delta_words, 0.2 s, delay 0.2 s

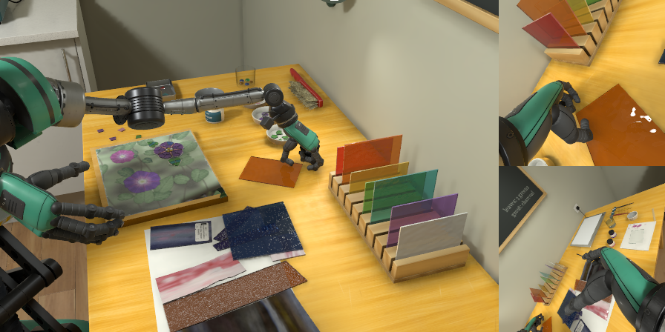R -238 472 620, 72 30 62, 57 24 -78, 96, tips 15 -12 123, 21 106 124, 4 106 125, -13 107 122, -28 104 102. L 122 818 1162, -10 99 2, -94 -10 33, 22, tips 17 -21 106, 17 -73 107, 6 -44 74, -10 -40 66, -21 -39 59. Camera 816, -1 57 82, 100 2 0

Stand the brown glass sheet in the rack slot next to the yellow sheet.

R right 0 L left 8 down 1 away 2 ccw 1 open 1t499500500i500499500m500500500r500499500l500500500
